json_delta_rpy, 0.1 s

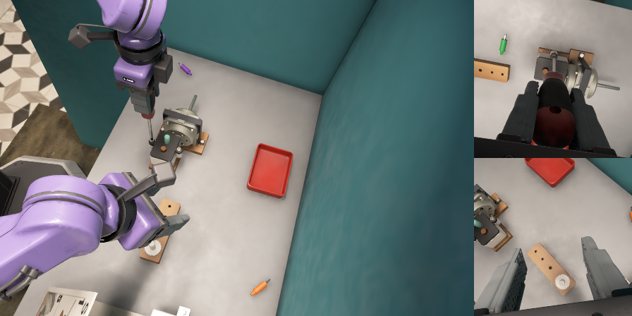R 589 -211 228, 42 40 -81, 69 -72 0, 60. L 525 -15 232, -1 0 -100, 19 98 0, 32. Camera 640 -404 788, 9 46 -88, 99 6 13

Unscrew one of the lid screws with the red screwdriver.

{"left": {"position": {"x": 0.0, "y": 0.6, "z": 0.0}, "rotation": {"roll": 0.0, "pitch": 0.0, "yaw": 11.8}, "grip": 0.01}}
